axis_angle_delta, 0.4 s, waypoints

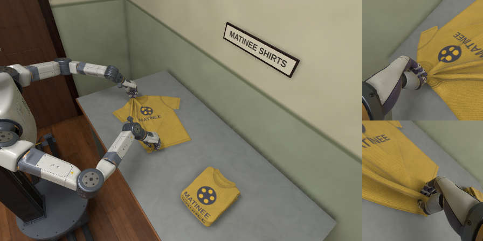R 659 -191 15, 0 0 -100, 100 0 0, 10, tips 16 37 121, 21 63 124, 5 63 124, -12 61 122, -28 63 109. L 673 209 66, 0 -1 -100, -100 -1 0, 0, tips 17 -47 122, 21 -59 127, 4 -55 125, -12 -49 122, -28 -51 109. Base. Camera 391 -936 1026, 36 60 -71, 89 -44 8

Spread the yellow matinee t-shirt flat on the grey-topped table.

right position: 0.0 0.0 -0.1; rotation: 0.21 0.98 0.02 0.1; gripper: 0.0; thumb: 0.0 0.6 0.0; index: 0.0 -0.5 0.0; middle: 0.0 -0.3 0.0; ring: 0.0 -0.3 0.0; little: 0.0 -0.3 0.0
left position: 0.0 0.0 -0.2; thumb: 0.0 -0.6 -0.2; index: -0.1 1.1 -0.4; middle: 0.0 0.3 -0.2; ring: 0.0 0.0 0.0; little: 0.0 0.0 0.0
base: 0.0 0.0 0.0
